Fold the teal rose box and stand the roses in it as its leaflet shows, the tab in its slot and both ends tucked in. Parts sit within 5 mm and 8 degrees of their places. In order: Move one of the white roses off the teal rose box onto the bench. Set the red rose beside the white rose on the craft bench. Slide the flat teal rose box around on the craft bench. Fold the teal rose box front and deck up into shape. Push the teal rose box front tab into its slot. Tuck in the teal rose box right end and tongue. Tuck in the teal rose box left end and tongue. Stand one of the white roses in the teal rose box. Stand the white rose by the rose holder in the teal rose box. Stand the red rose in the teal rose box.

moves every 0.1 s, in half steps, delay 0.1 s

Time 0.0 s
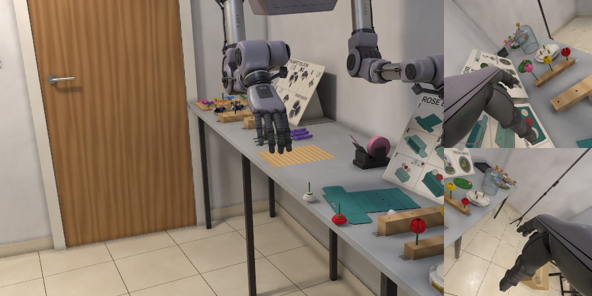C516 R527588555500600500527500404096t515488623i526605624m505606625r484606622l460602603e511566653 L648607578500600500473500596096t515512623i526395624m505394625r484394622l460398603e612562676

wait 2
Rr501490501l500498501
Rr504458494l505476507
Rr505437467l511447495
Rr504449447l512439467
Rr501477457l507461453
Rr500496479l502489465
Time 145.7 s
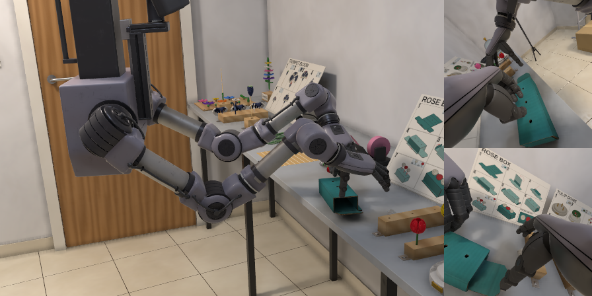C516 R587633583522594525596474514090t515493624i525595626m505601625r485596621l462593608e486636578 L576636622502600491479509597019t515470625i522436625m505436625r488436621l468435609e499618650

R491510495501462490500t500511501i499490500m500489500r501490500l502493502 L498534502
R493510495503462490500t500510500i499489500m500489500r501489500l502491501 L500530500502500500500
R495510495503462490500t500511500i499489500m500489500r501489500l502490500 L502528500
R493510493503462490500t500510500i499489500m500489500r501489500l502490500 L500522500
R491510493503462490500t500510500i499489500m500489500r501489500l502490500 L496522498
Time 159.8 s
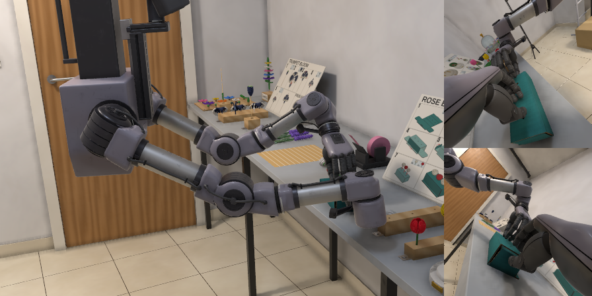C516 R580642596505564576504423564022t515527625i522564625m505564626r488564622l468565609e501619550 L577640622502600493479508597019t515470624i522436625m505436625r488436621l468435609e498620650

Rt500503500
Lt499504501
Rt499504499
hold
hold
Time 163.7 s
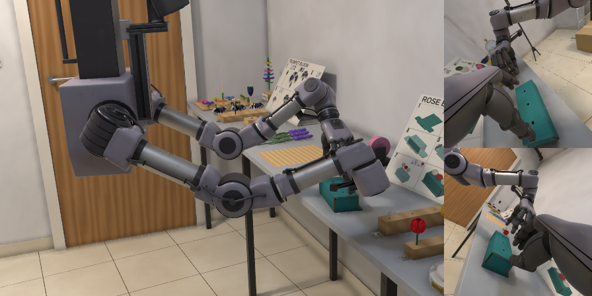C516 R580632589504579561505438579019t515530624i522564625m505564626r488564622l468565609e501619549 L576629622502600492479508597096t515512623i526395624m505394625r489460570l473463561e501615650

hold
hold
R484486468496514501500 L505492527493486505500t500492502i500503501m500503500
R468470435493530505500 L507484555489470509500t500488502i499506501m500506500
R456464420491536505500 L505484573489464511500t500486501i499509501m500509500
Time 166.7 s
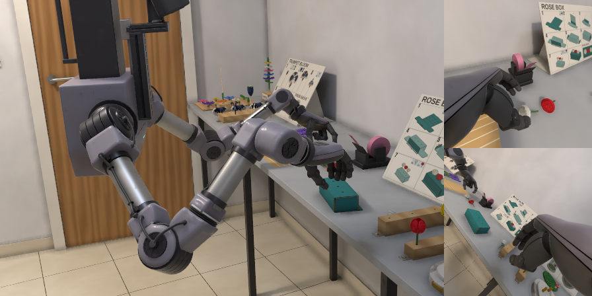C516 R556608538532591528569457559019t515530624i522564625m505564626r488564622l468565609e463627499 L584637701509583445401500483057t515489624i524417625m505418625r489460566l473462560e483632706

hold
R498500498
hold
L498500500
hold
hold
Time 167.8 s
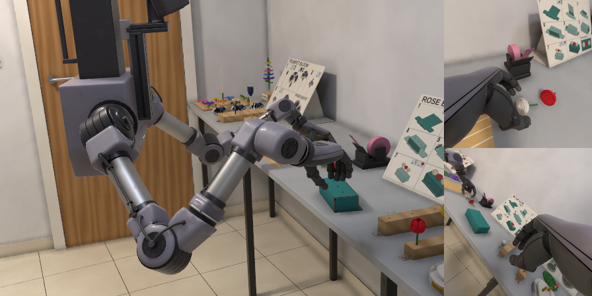C516 R556608538532591527569458559019t515530624i522564625m505564626r488564622l468565609e463627499 L584649698507583444401500487057t515489624i524417625m505418625r489460566l473462560e482635703

L500510498
hold
hold
Lt500497500i500502500m500502500
Lt500494500i500505500m500505500
hold
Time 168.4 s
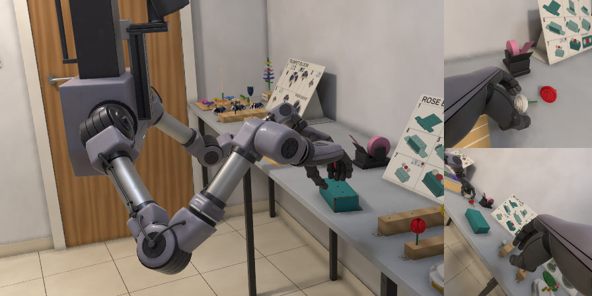C516 R556608538532591528569457559019t515530624i522564625m505564626r488564622l468565609e463627499 L584650698507583445401500487052t515487624i524419625m505419625r489460566l473462560e481636703

Lt500495500i500505500m500505500
Lt500496500i500505500m500505500
Lt500496500i500505500m500505500
Lt500496500i500505500m500505500
Lt500496500i500505500m500505500
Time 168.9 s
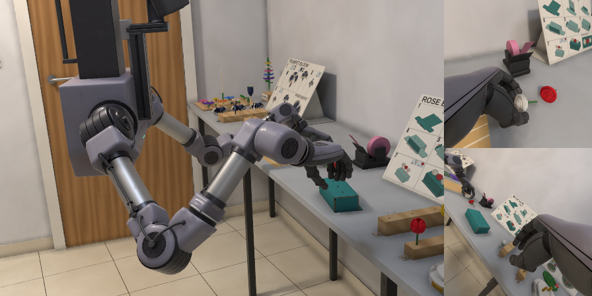C516 R556608538532591528569457559019t515530624i522564625m505564626r488564622l468565609e463627499 L584650698507583445401500487037t515480624i523427625m505428625r489460566l473462560e481636703

Lt500496500i500505500m500505500
Lt500501500i500505500m500500501
Lt500498500i500501500m500501500
Lt500493499i500502500m500503499r500500498l500500498
L500498502i500501499r500500497
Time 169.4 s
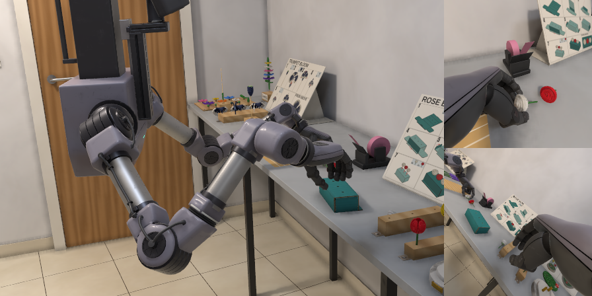C516 R556608538532591528569457559019t515530624i522564625m505564626r488564622l468565609e463627499 L584650698507583445401500487034t515479625i523430626m505430626r489460565l473462559e481636703

L499484504i500503499l500500497
L499464508m500504499r500500497
L498440514t501494499r500500497l500500498
L500424518l500500498
L500416514r500499498
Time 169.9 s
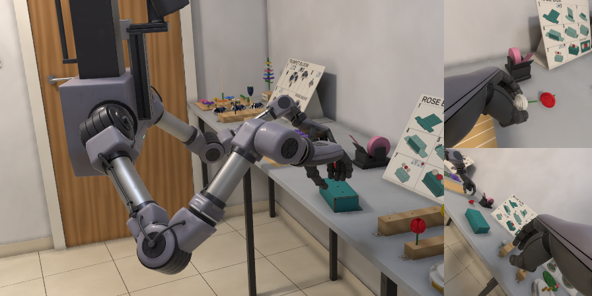C516 R556608538532591528569457559019t515530624i522564625m505564626r488564622l468565609e463627499 L584639701507583445401500487032t515478624i523430625m505431625r489460561l473462556e484632706

L499420504t500494499i500503500l500499498
L500422500r500499499
L500422500t500494499
L500422500
L500428500t501493499r500500499
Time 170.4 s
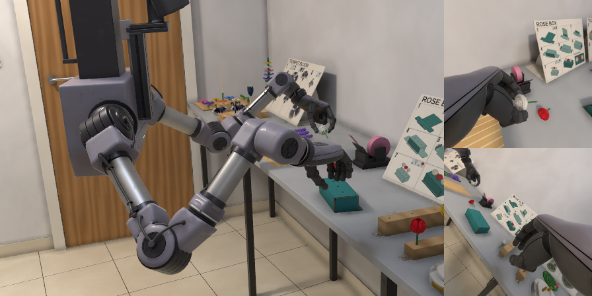C516 R556608538532591528569457559019t515530624i522564625m505564626r488564622l468565609e463627499 L584618701507583445401500487031t515477624i522431625m505431625r488459559l473461554e490623707

L500454500l500499499
L500484500t501493499i500503499m500504499
Li500504499
Lr500499499
B500500499
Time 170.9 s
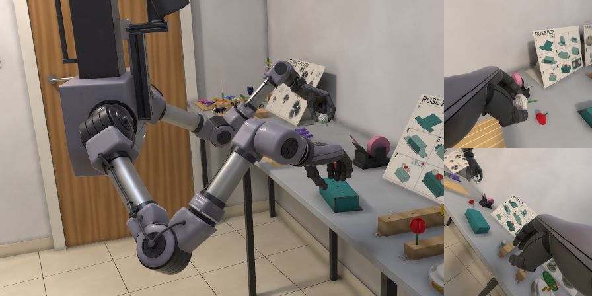C516 R556608538532591527569458559019t515530624i522564625m505564626r488564622l468565609e463627499 L584612701507583445401500487029t515476624i522432625m505432625r488458558l472460553e492620707

B499501493
B498502482
B496504468
B495505455
Lt500493498l500500499 B494507444
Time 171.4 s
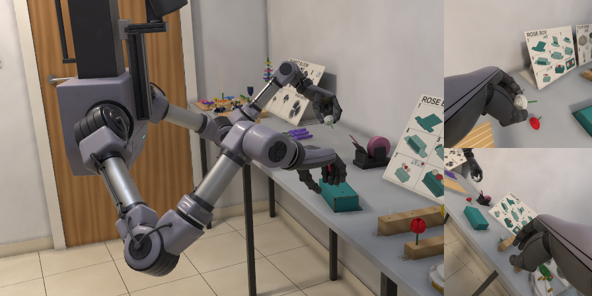C516 R545608525535590524575457551019t515530624i522564625m505564626r488564622l468565609e451627497 L590612685501583444400500498029t515476624i522432625m505432625r488458558l472460553e498620702

B493508436
B492508430
R500500502 B492509425
B491509422
B492509425
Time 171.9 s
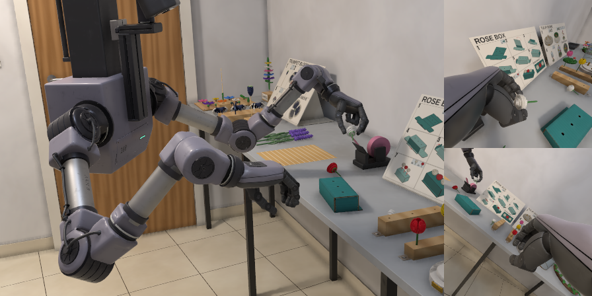C516 R512608499540590514586457529019t515530624i522564625m505564626r488564622l468565609e415627496 L599612641486583446403500525028t515475624i522432625m505432625r488458558l472460552e514620682

B492509426
B493508432
B493507441
B494506451
B496504462
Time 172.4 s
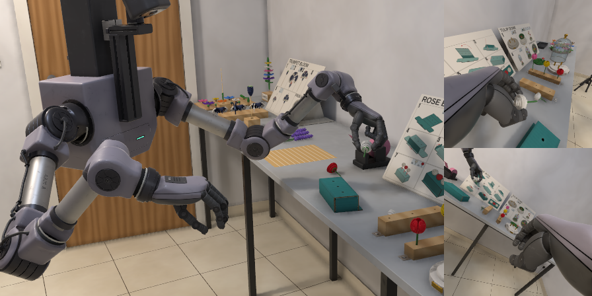C516 R483608485542590505590457510019t515530624i522564625m505564626r488564622l468565609e384627504 L597612606475583450410500545027t515475623i522432625m505432625r488458558l472460552e524620661

B498502475
B499501488
hold
hold
hold
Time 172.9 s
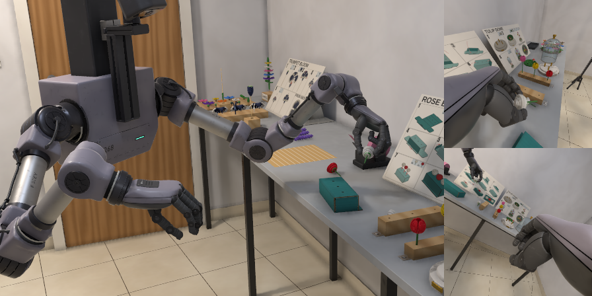C516 R476608483542590503590457506019t515530624i522564625m505564626r488564622l468565609e378627506 L596612598473583451412500548027t515474623i522433625m505432625r488458558l472460552e525620657

hold
L491506511513498494500
L483510522528498487500
L476512527534498486500
L476512527536496487500
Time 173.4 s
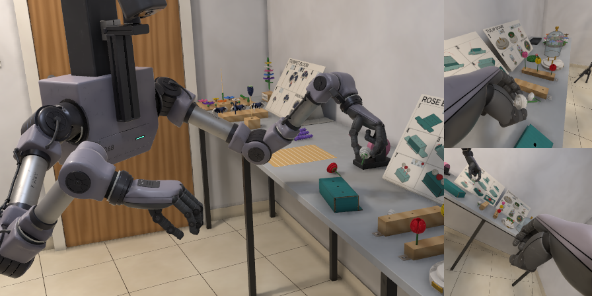C516 R476608483542591503590458506019t515530624i522564625m505564626r488564622l468565609e378627506 L592614603481592467412499547027t515474623i522433625m505433625r488458558l472460552e523622654

L478514527536496487500
L478514527536498487500
L479514525536498487500
L477514525536498487500
L477516525536498487500
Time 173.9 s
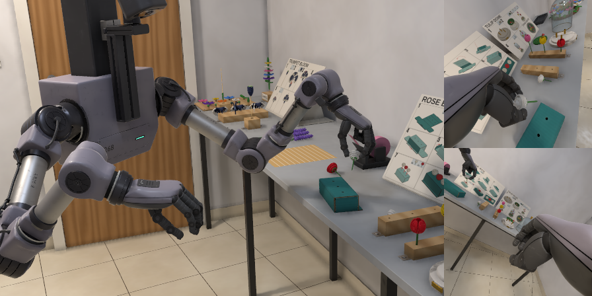C516 R476608483542591503590458506019t515530624i522564625m505564626r488564622l468565609e378627506 L588617611493600494410496543027t515474623i522433625m505433625r488458558l472460552e518627646

L479516525536496487500
L478514527536496487500
L478516527536498487500
L476518527536498487500
L477516525536496487500
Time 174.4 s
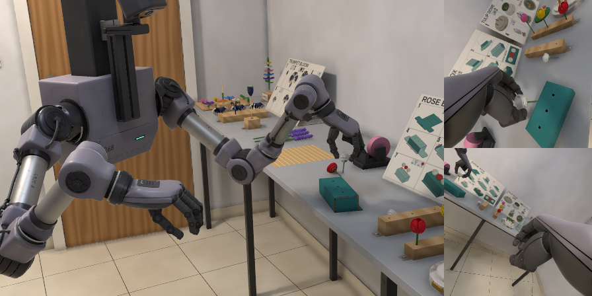C516 R476608483542591503590458506019t515530624i522564625m505564626r488564622l468565609e378627506 L582622620507596528408495539026t515474623i522433625m505433625r488458558l472460552e510633638

L478518527536496487500t501495500i500503499m500503499
L481518526534498486500
L481522524530498488500
L484526518525498491500
L491518511515498496500
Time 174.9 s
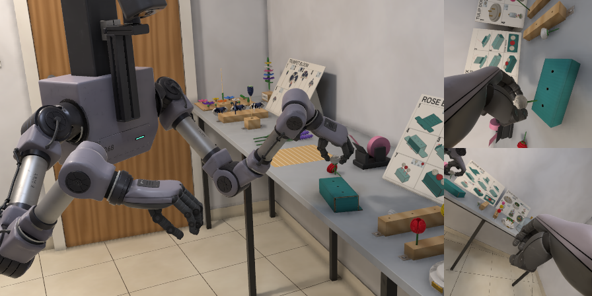C516 R476608483542591503590458506019t515530624i522564625m505564626r488564622l468565609e378627506 L577627627516584552407496535026t515474624i522433625m505433625r488458558l472460552e499641634

L498508504
L502500500502500500500
hold
L500500500
L502508502502500500500
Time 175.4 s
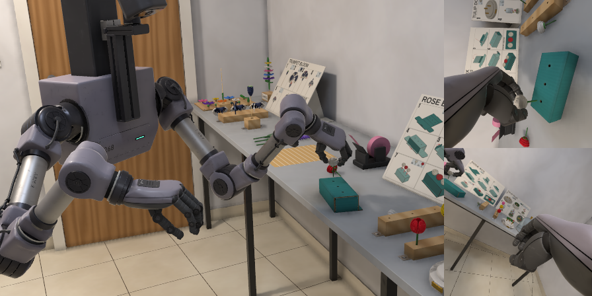C516 R476608483542591503590458506019t515530624i522564625m505564626r488564622l468565609e378627506 L577627627516583553407495535026t515474624i522433625m505433625r488458558l472460552e498641633

L501516504504500499500
L501516504
L500514502
L500514502
L500518500
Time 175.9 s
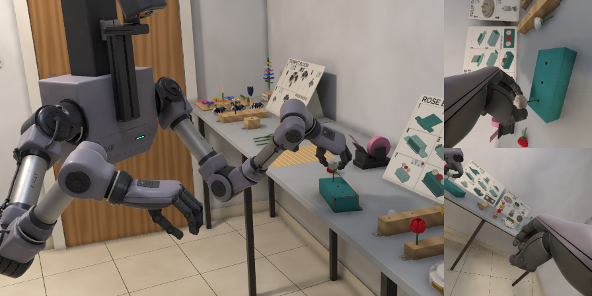C516 R476608483542591503590457506019t515530624i522564625m505564626r488564622l468565609e378627506 L577631628516582555407495535026t515474624i522433625m505433625r488458558l472460552e496643635

L500524500
L500532500
L500534500
L500530500
L500518500
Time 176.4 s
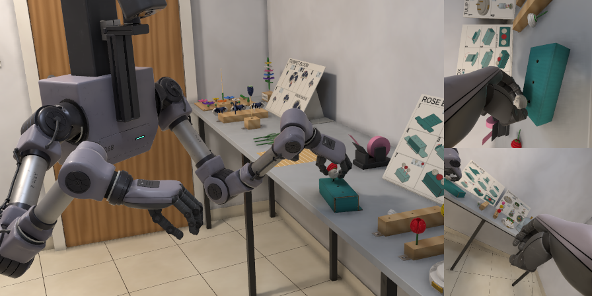C516 R476608483542591503590458506019t515530624i522564625m505564626r488564622l468565609e378627506 L577638628516582555407495535026t515474624i522433625m505433625r488458558l472460552e493647637

hold
hold
L500500500t500497499i500501500m500501500
L500498500t501500500i500499500m500501500
Lt500501500m500499500
Lt500501500i500499500
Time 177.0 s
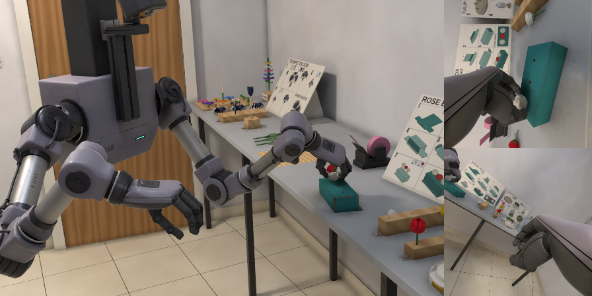C516 R476608483542591503590457506019t515530624i522564625m505564626r488564622l468565609e378627506 L577639628516582555407495535027t515475624i522433625m505433625r488458558l472460552e492647638

L500498500t500501500i500499500m500498500
L500496500t500501500i500498500
L499482496t500505500i500495500m500495500
L497462492t500508500i501491500m500491500r500501504l500501504
L496442485t500511500i501488501m500489500r500501505
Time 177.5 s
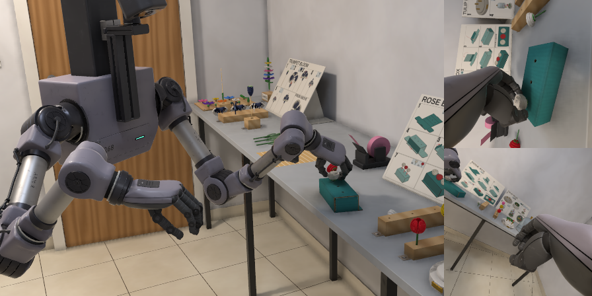C516 R476608483542591503590458506019t515530624i522564625m505564626r488564622l468565609e378627506 L577636628516582555407495535035t515479624i523429625m505429625r488458558l472460552e494645636

L499432480498500502500t500509500i501490501m500490500r500501505l500501505
L515456464485504504500r500501505l500501504
L531488450473508507500
L537504446467508508500
L539506445465510508500l500500501
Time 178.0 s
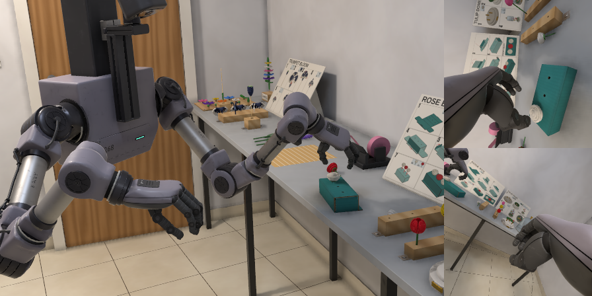C516 R476608483542591503590457506019t515530624i522564625m505564626r488564622l468565609e378627506 L581626618515589543408497539056t515489624i524417626m505417625r489460565l473462559e502637630

L542508443463510507500
L542508443463510507500
L540508443463510507500
L540508443463510507500
L541510445463510507500
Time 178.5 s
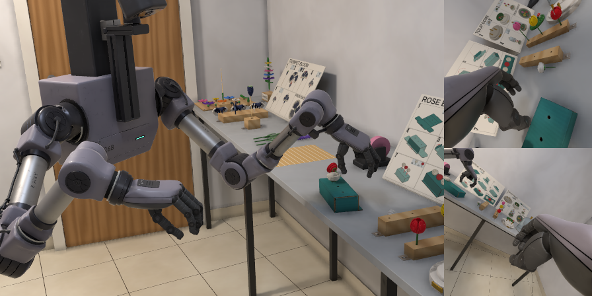C516 R476608483542591503590457506019t515530624i522564625m505564626r488564622l468565609e378627506 L592629600509599508412504548057t515489624i524417626m505417625r489460566l473462559e509631633

L541510445463510507500
L539510445463510507500
L540510443461510507500
L542512443461510507500
L543512445463510507500
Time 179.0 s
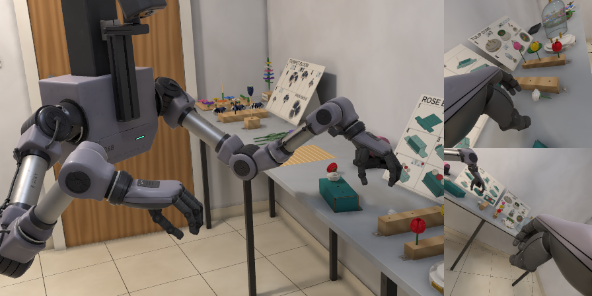C516 R476608483542591503590457506019t515530624i522564625m505564626r488564622l468565609e378627506 L602631585502598478416513552057t515489624i524417626m505417625r489460566l473462559e516625636

L541512445463508505500
L542512443463508505500
L542514441463510507500
L539512447465508508500
L526506469477504503500
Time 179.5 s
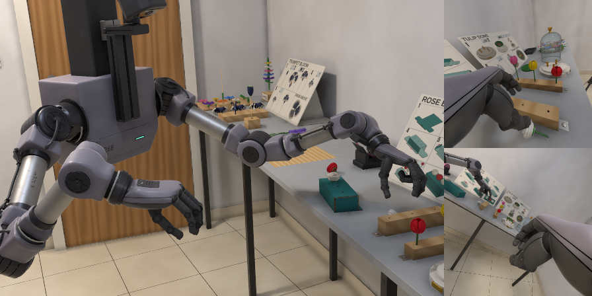C516 R476608483542591503590457506019t515530624i522564625m505564626r488564622l468565609e378627506 L613634567490584446420525554057t515489624i524417626m505417625r489460566l473462559e523610634

hold
L500504500
hold
hold
hold
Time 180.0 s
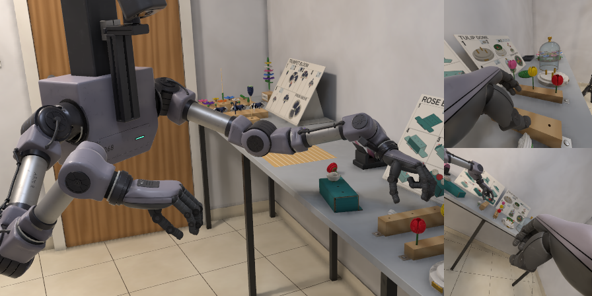C516 R476608483542591503590458506019t515530624i522564625m505564626r488564622l468565609e378627506 L614634566490582443420527553057t515489624i524417626m505417625r489460566l473462559e524608634

L502500500
L502500500
L502500500
hold
hold
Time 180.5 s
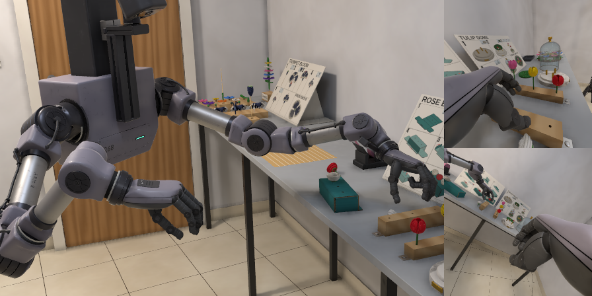C516 R476608483542591503590457506019t515530624i522564625m505564626r488564622l468565609e378627506 L614634566490582443420528553057t515489624i524417626m505417625r489460566l473462559e524607634

hold
L500514500
L500526502
L498534502
L500532502
L499524504
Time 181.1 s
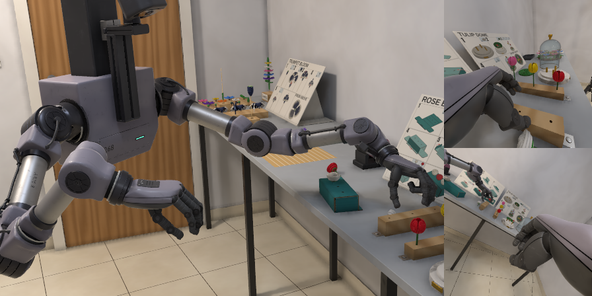C516 R476608483542591503590458506019t515530624i522564625m505564626r488564622l468565609e378627506 L614639566490582443420527553057t515489624i524417626m505417625r489460566l473462559e524608634

L497514506
L494506511500500502500
L492502517t499501500
L487500525500502502500
L483498526499504504500
